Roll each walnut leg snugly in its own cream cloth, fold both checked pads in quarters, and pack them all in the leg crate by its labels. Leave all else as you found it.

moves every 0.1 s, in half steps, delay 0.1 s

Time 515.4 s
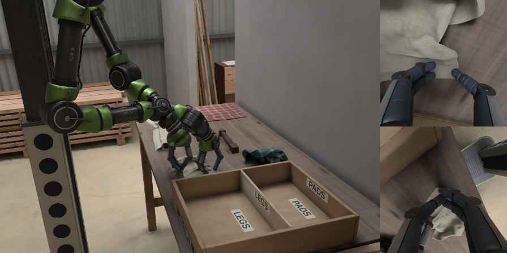C521 R484651541500600500402500518000t500495646i512505647m488503646e399579494 L513667565500600500587500549030t500524645i512477646m488477647e430575597

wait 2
R497498501500500500500
hold
L497500501
L497502501
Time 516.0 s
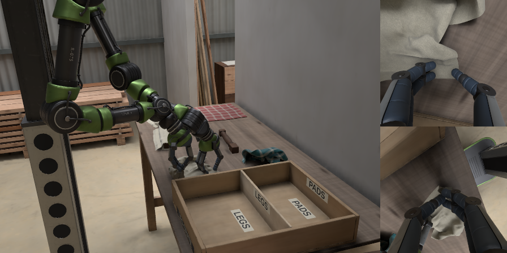C521 R485651542500600500401500515000t500495646i512505647m488503646e399579494 L513667565500600500587500549030t500524645i512477646m488477647e430575597

L497504501
L499504502
L497506501
hold
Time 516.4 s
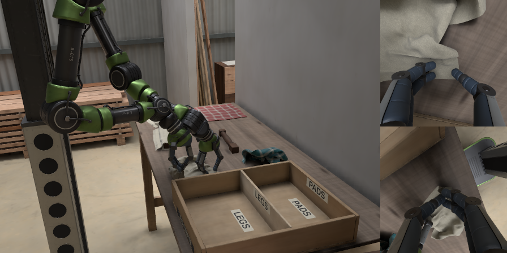C521 R485651542500600500401500515000t500495646i512505647m488503646e399579494 L513667565500600500587500549030t500524645i512477646m488477647e430574597

L497504501
Lm500499500
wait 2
Lt500495500i500504500m500504500
hold
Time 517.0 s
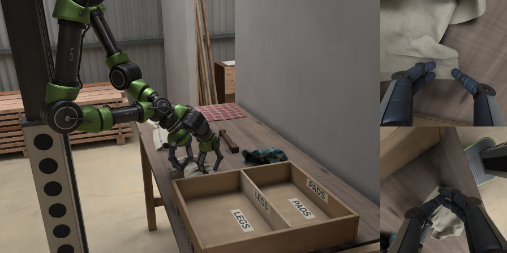C521 R485651542500600500401500515000t500495646i512505647m488503646e399579494 L513668565500600500587500549030t500524645i512477646m488477646e430574597

Li500504500m500504500
L497502501t500496500i500504500m500504500
Lt500496500i500504500m500504500
Lt500496500i500504500m500504500
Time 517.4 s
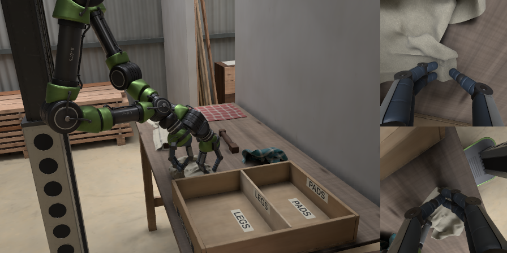C521 R485651542500600500401500515000t500495646i512505647m488503646e399579494 L513668565501600500587499549020t500519645i512481646m488481646e430574597

Lt500496500i500504500m500504500
L496504500t500496500i500504500m500504500
Lt500496500i500504500m500504500
Lt500496501i500504501m500504501
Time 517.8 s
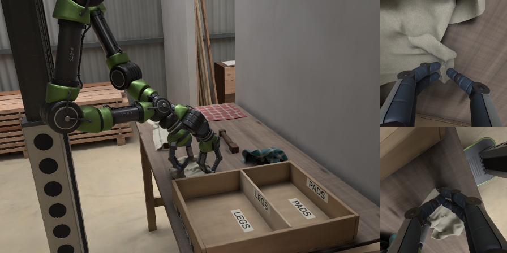C521 R485651542500600500401500515000t500495646i512505647m488503646e399579494 L513668565501600500587499549011t500514645i512486646m488486646e430574597

Lt500496501i500504501m500504501
L497502503t500496500i500504500m500504500
Lt500495500i500505500m500505500
L497504503t500495500i500505500m500505500
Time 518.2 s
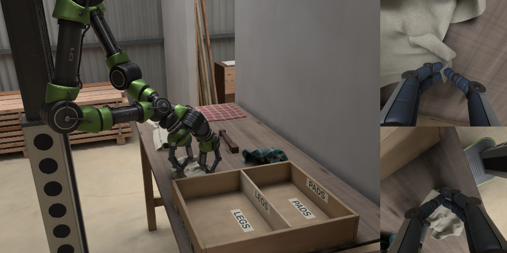C521 R485651542500600500401500515000t500495646i512505647m488503646e399579494 L513667565501600500587499549001t500509646i512490647m488491647e430574597

Lt500495500i500505500m500505500
Lt500497500i500506500m500506500
Lt500500499i500506499m500507499
L495504502t500496498i500504498m500504498
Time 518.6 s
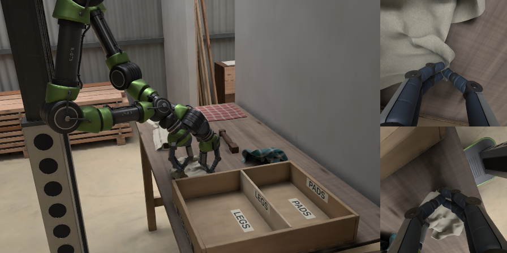C521 R485651542500600500401500515000t500495646i512505647m488503646e399579494 L513667565501600500587499549000t500506646i512494648m488493648e430574597

Lt500491496i500506497m500506497
Lt500489496i500506497m500506497
hold
hold
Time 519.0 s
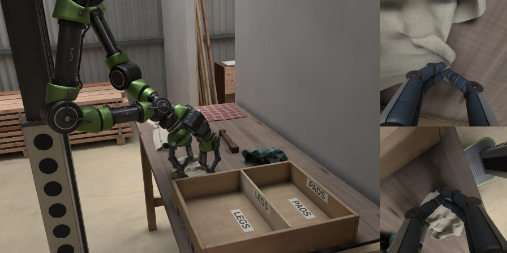C521 R485651542500600500401500515000t500495646i512505647m488503646e399579494 L513667565501600500587499549000t500506646i512495647m488494647e430574597

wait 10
L497502501
R497498503500498500500 L497498501
R496496505500496500500 L497494501
R494492504500494500500 L499488502500502500500
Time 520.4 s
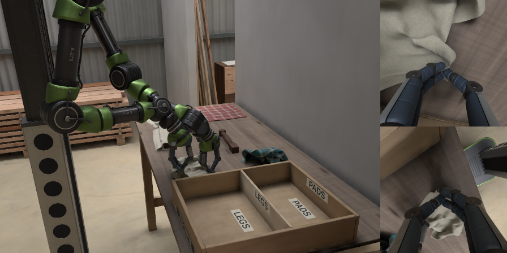C521 R485651542500600500401500515000t500495646i512505647m488503646e399579494 L513667565501600500587500549000t500506646i512495647m488494647e430574597

R493490506500494500500 L501480503
R493488508500494500500 L503474503500502500500
R494484510500492500500 L503470503
R492480514500490500500 L503466503500502500500
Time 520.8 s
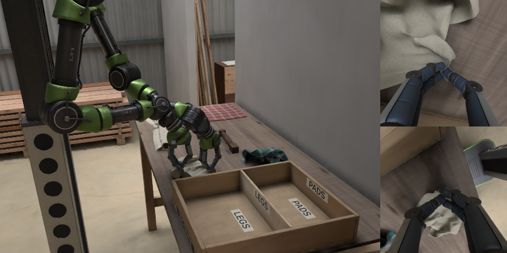C521 R484649543500600500401500511000t500495646i512505647m488503646e399579493 L514664566500600500588500548000t500506646i512495647m488494647e429575598

R493476519500488500500 L504460506
R491474522500488500500 L505454509500502500500
R490472524500488500500 L505450509500504500500
R490468526500486500500 L503450510
